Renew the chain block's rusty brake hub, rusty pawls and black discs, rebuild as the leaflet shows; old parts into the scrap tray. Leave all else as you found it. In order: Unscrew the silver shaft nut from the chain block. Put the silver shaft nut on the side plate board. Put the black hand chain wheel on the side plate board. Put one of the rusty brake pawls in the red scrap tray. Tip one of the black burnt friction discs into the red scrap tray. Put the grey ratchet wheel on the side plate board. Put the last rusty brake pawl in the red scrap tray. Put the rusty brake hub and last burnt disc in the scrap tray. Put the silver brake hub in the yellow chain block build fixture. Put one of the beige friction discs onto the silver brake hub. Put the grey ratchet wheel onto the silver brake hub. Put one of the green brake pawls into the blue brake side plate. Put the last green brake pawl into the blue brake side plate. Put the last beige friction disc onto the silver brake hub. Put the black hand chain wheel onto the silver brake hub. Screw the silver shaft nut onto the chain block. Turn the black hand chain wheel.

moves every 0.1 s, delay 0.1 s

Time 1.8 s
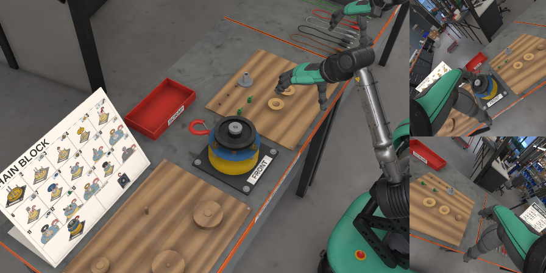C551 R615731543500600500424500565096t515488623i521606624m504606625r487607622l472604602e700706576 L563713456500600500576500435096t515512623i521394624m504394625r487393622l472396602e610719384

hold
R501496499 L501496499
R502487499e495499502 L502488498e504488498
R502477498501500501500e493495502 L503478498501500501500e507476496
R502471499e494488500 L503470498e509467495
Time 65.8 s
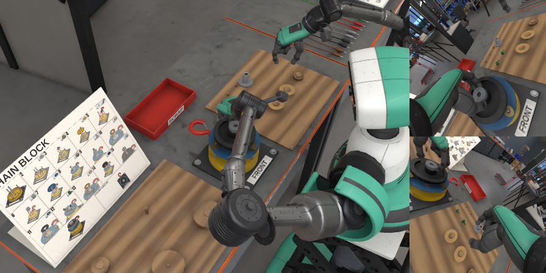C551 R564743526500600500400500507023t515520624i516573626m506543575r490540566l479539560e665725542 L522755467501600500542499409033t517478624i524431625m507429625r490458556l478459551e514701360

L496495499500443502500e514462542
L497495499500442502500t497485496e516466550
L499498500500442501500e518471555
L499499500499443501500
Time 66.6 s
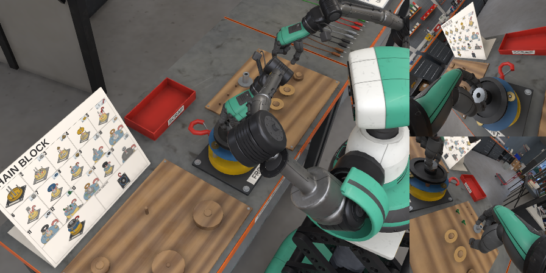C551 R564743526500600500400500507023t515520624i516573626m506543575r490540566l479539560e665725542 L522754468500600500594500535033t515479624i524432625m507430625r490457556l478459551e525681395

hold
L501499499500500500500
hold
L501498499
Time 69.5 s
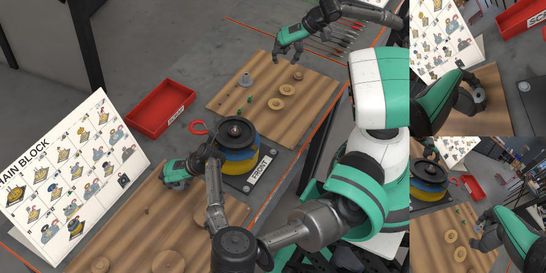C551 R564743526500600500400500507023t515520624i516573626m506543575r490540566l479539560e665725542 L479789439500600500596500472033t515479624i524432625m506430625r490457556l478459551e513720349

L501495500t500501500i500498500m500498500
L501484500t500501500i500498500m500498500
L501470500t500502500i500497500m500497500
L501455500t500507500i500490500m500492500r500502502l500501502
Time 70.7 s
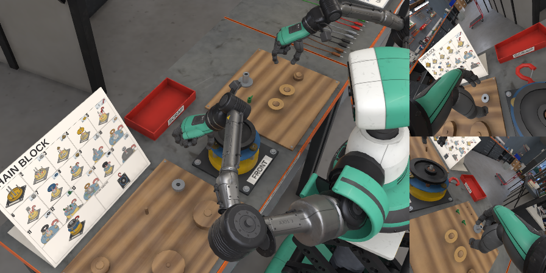C551 R564743525500600500400500507023t515520624i516573626m506543575r490540566l479539560e665726542 L495751450500600500596500472060t515491625i524416625m506416625r490459563l478460557e514706355

L550493533r500500502l500500502e500475542
L550497532e502478544
L546501530
L532514521l501501501
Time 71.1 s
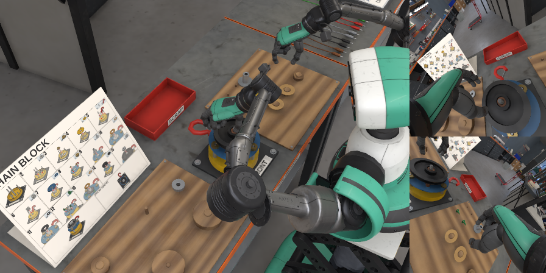C551 R564743526500600500400500507023t515520624i516573626m506543575r490540566l479539560e665725542 L515749463499600500596500472060t515491625i524416625m506416625r490459565l478460559e514696371

L515526511
L504527503
L500520500
L500511499
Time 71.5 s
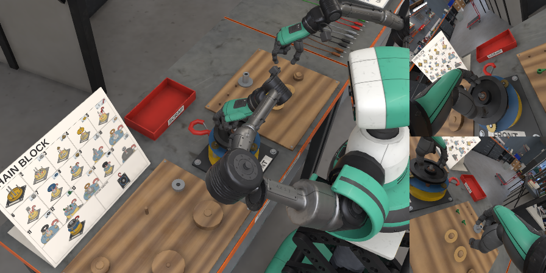C551 R564743526500600500400500507023t515520624i516573626m506543575r490540566l479539560e665725542 L521757467500600500596500472060t515491625i524416625m506416625r490459566l479461560e513696381

hold
hold
hold
hold
hold
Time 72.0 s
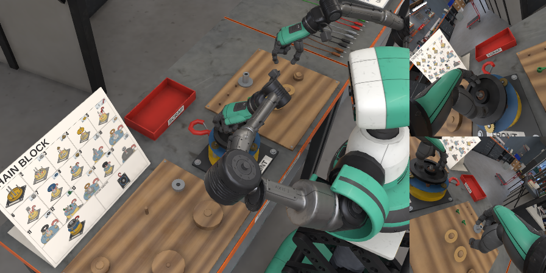C551 R564743526500600500400500507023t515520624i516573626m506543575r490540566l479539560e665725542 L521759467500600500596500472060t515491625i524416625m506416625r490459566l479461560e513697381

hold
L501502500t500495500i500505500m500505500
L501503500
L501503500i500505500m500505500
Lt500496500i500505500m500505500
Lt500496500i500505500m500505500
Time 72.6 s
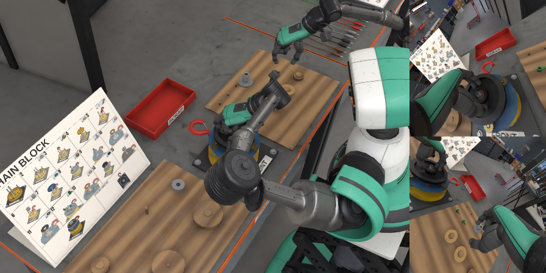C551 R564743526500600500400500507023t515520624i516573626m506543575r490540566l479539560e665725542 L522760467500600500596500472051t515487625i524421625m506421625r490459566l479461560e512697382

Lt500496500i500505500m500505500
Lt500496500i500505500m500505500
Lt500496500i500505500m500505500
Lt500495500i500505500m500505500
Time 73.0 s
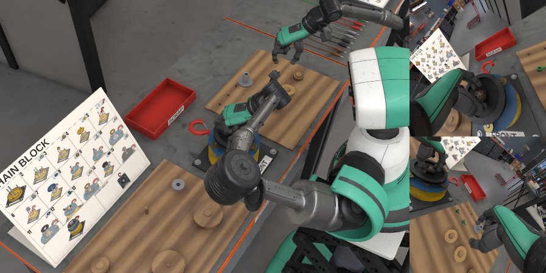C551 R564743526500600500400500507023t515520624i516573626m506543575r490540566l479539560e665725542 L522760467500600500596500472040t515482625i524427625m506427625r490459566l479461560e512697382

Lt500499500i499500500m501500500
Lt501483496i499507498m500507497r500500499l500499498
Lt503467490i498515496m499514495r500500497l500500497
Lt505457483i498521494m499520492
Lr500500497l501500497
Lt505458483i497523493m500521492r500500497
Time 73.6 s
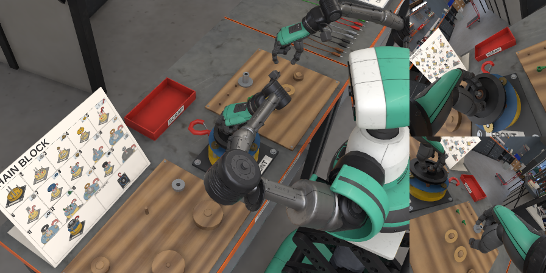C551 R564743526500600500400500507023t515520624i516573626m506543575r490540566l479539560e665725542 L522760467500600500596500472034t515478624i524430625m506430625r490459563l479461557e512697382

Ll501499498
Lr499500497l500500498
hold
Lt505458482r500499497l500500498
L500498500
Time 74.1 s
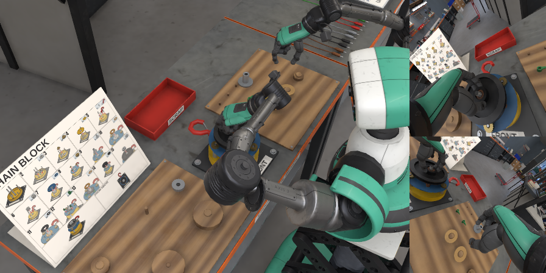C551 R564743525500600500400500507023t515520624i516573626m506543575r490540566l479539560e665725542 L522760467500600500596500472033t515479624i525430625m507430625r490460559l479461554e512697382

L500487500e504493497
R498500498 L500475500r499499498l500499499
R492500485501501500500 L500465500
R484500470503502500500 L499464496
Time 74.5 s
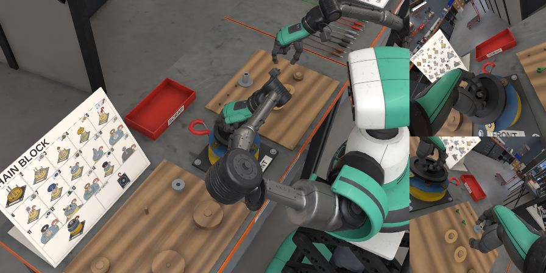C551 R563743525500600500400500507023t515520624i516573626m506543575r490540566l479539560e665726542 L522757467500600500596500472033t515478624i525430625m507430625r490459557l479460552e513695381

R477501458504502500500 L491469481m498522490r500499499l500499499
R473502453504503500500 L482478464e502505457
R472502450504503500500 L475489451e502515443
R472501448504503499500 L474497446e504524439
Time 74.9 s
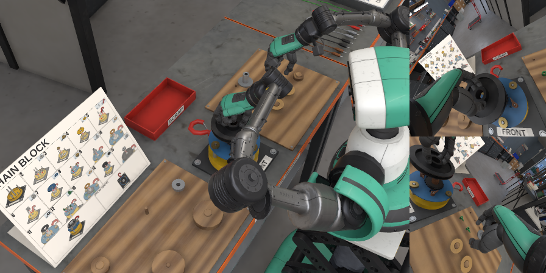C551 R555744512500600504401500510023t515520624i516573626m506543575r490540566l479539560e651722545 L518745461500600500596500472033t515478624i525430625m505430625r490458556l478459551e515694371

R472502449504503499500 L473501445e508531439
R472501450504503500500 L473501446e513535441
R473502451504503500500 L473501446e518538445
R473501451504503500500 L473501446
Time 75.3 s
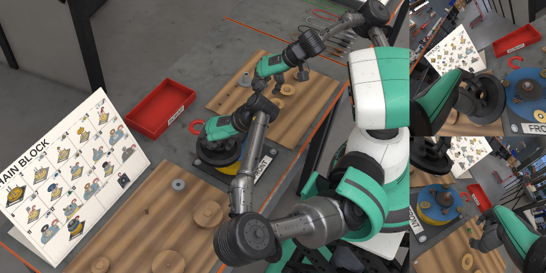C551 R544745492502599510401500515023t515520624i516573626m506543575r490540566l479539560e626715544 L507745439500600501596500472033t515478624i524430625m504430625r490457556l478459551e518706347

R473502451504503499500 L473501446
R473502450504502500500 L473501445
R472504451504502500500e449485460 L473501445
R473506453503503500500e455487458 L474501446
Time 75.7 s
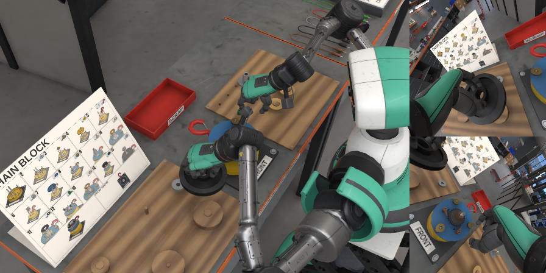C551 R533746472504599516402501519023t515520624i516573626m506543575r490540566l479539560e602708532 L496747417500600501596500472033t515478624i524430625m504430625r490457556l478459551e528724328

R476516462502502500500 L474501447
R480525472502501500500 L473501447
R485530483 L473503447499500500500e525528489
R489528491 L475508449e524528491
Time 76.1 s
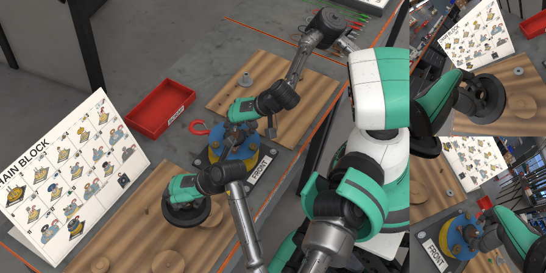C551 R523751456505598520402500522023t515520624i516573626m506543575r490540566l479539560e586706517 L485748395500600501596500472033t515478624i524430625m504430625r490457556l478459551e540738319

R494518496 L477519454e524526493
L481533460500500500500e526523494
L486544473e528522494
L492551484e526518496
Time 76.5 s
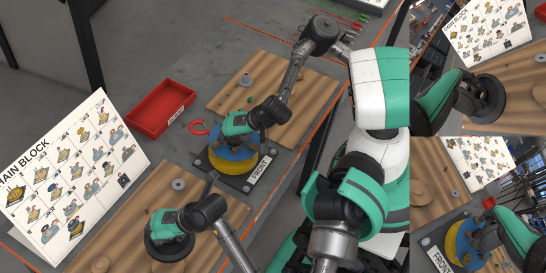C551 R520760454505598521402500522023t515520624i516573626m506543575r490540566l479539560e583709514 L475756376500600500596500472033t515478624i524430625m504430625r490457556l478459551e550749316

L497549494e522513497
L500541499e517509498
L501529502e511505499
L502519502
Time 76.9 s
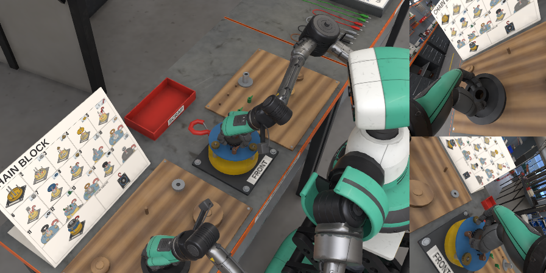C551 R520759454504598521402500522023t515520624i516573626m506543575r490540566l479539560e583709514 L473776371500600500596500472033t515478624i524430625m504430625r490457556l478459551e560755315

L501508502
hold
L501502501t503459483m501521491
hold
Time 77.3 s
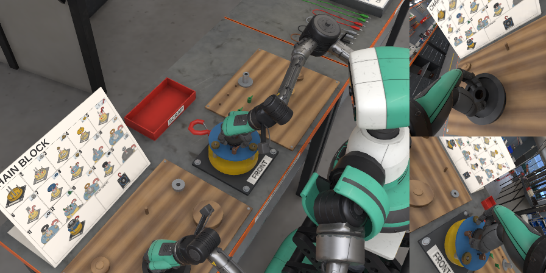C551 R520759454504598521402500521023t515520624i516573626m506543575r490540566l479539560e583709514 L473780372499600500596501472033t515478624i524430625m504430625r490457556l478459551e561755314

hold
R501507501t500505500i499494500 L501503501t501478494i498512497m501511496
R502515502 Lt501500500i499500500m499500500
R502520502t500505500i500494500 L501502501t500501500i500499500m499499500
R501518501t500504500i500493500 L501500501t500501500i500498500m499499500
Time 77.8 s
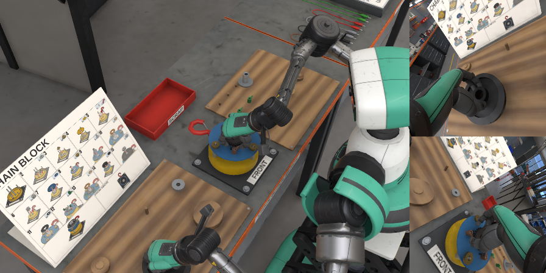C551 R520762454504598521402500521018t515524624i515569626m506543575r490540566l479539560e583710515 L473780372499600500596501472035t515479624i524429625m505430625r490457556l478459551e561756314

R501512500t500504500i500493500 L501488501t500501500i500498500m500498500
Rt500504500i501493500 L501473501t500502500i500498500m500498500
Rt500504500i501493500 L503458504t501508500i500493500m501492500r500500503l500500502e484493502
Rt500504500i501493500 L505453508t500511500i500488500m502487500r500501503l500501503e480491503
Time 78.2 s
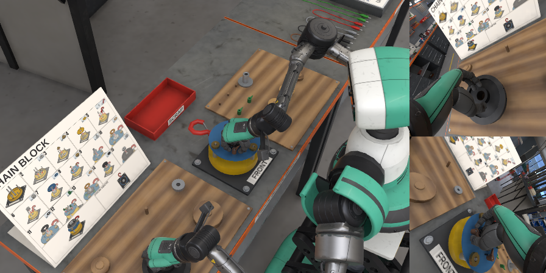C551 R521767454504598521402500521009t515528624i515561626m506543575r490540566l479539560e582712516 L473776372500600500596500472039t515481624i524427626m504427625r490457556l478459551e560754314

Rt500504500i501493500 L507461513t500514500i500484500m502483500r500502507l501503504e481491503
Rt500505500i500498499 L508473515t500512500i500486500m501486500r500501504l501502505
Rt500502499i501494498m500500499l500500499 L509481516i499492500m501493500r500501503l500500503
Rt500506498i501490496m500500498 L509483517r500500502l500500503
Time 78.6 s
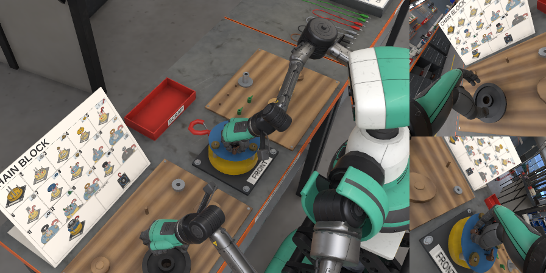C551 R521767454504598521402500521004t515532625i516558627m506543575r490540566l479539560e582712516 L475761376500600500596501472071t515496625i524410626m506410625r490459562l479461556e553751315

Rt501510497i502487495m500500497r500500497l501500497 L510486519r500500502
R501498500t501513496i502486495m500500497 L511489520r500500502l501500502
R502489500i502487495m500500497r500500497l501500497 L512492521r500500502
R502478500i502488495m500500497r500500497l501500497 L512493522
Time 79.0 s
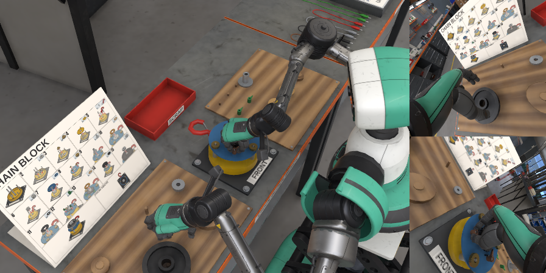C551 R520767454504598521402500522003t515531625i516554626m506544572r491540563l479539558e582712515 L479755384500600500596500472077t515499624i523407626m506408625r490459564l478461559e548747316

R501465502i502488495m500500497 L513495522r500500501
R498459506499501500500m500500497r500500497l500500498e508481500 L513496522
R489466521498502501500i502491496m500500497r499500497l500500498 L512497522
R479480536497502502500 L511498523
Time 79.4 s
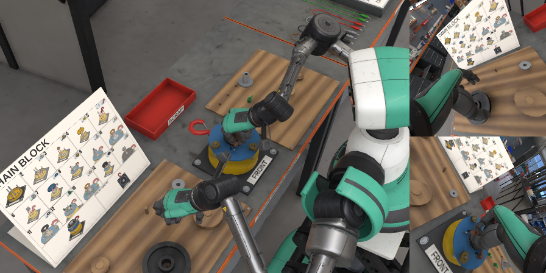C551 R520755455504598520402500522004t515529625i516552626m506544568r491540560l479539555e584708516 L484753393500600500596500472077t515499624i523407626m506408625r490459566l479461559e544742317

R472496548497503502500t502515496m500500497r500501498l500501498 L511498524
R470504551497503502500 L512498524
R471508551496503502500e511514517 L512498523
R471508550496503503500m500501498r499501499l500501499e511512515 L512498522
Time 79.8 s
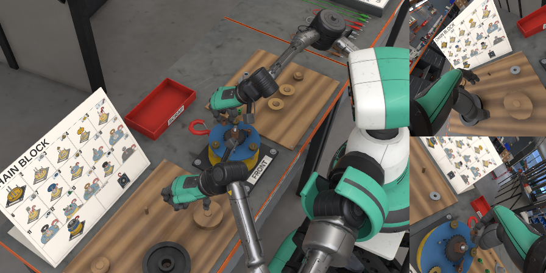C551 R510752472503599516403499526004t514529625i517552626m506544565r491540558l479540552e589710522 L488753402500600500596500472077t515499624i523407626m506408625r490459566l479461559e539737320

R471508549497503504500e509511512 L512498523500500500500
R471508550497503504500e506511509 L512498523
R471509550497503503500t503515496i501492497r500502499l500501499 L512499523
R471508550497503503500 L511498523
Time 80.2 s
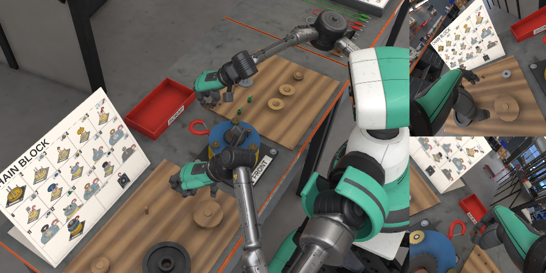C551 R498755491500599511405497530004t514529625i517552626m506545563r490541557l478541551e593715527 L493752411500600500596500472077t515499624i523407626m506408625r490459566l479461559e533730324

R471509550497503503500 L512498523
R471508550497504504500 L512498523
R471509550497504504500 L512498523e487480516
R471512548497503504500 L512499523e488478517
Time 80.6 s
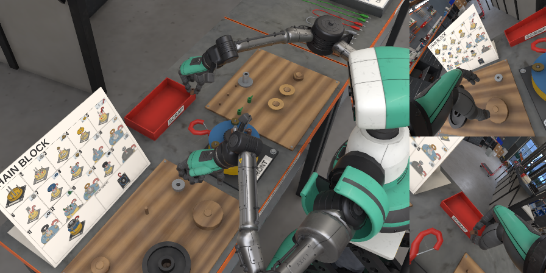C551 R486759511498600506406496534004t515529625i517553626m506545563r490543556l478542551e592720528 L498752420500600500596500472077t515499624i523407626m506408625r490459566l479461559e526723330

R472519545498502503500 L511498522
R473528540498502502500 L512498522
R476538535 L512498522
R478544528 L512498523
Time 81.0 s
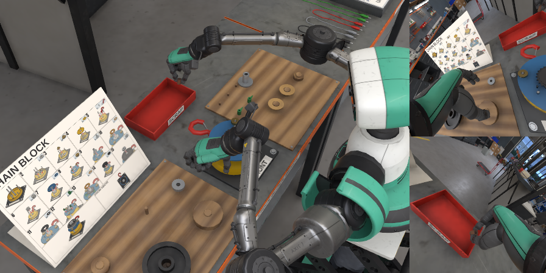C551 R475766530495600502407494537004t515529625i517553626m506545563r490543556l478542551e585726523 L503751429500600500596500472077t515499624i523407626m506408625r490459566l479461559e522715337

R486545517501500502500 L511498523
R493541507 L512498523
R497531502 L513498523e494481525
R499521500 L513498523
